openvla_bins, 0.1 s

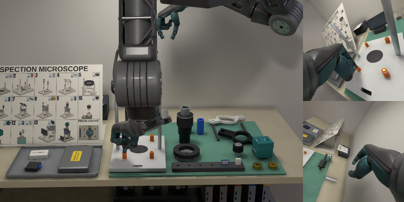R 62 -254 1696, 0 94 34, -97 -8 23, 13, tips 15 27 124, 15 67 125, 6 43 74, -10 40 66. L -90 158 1427, -15 85 51, 61 48 -62, 0, tips 21 -44 80, 18 -46 124, 6 -43 75, -10 -40 66. Base. Camera 701, -1 -94 -35

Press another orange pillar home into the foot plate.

128 128 128 128 128 128 35 128 128 128 128 128 128 128 128 128 128 128 128 128 128 128 128 128 128 0 128 128 128 128 128 128 128 128 128 128 128 128 128 128 128
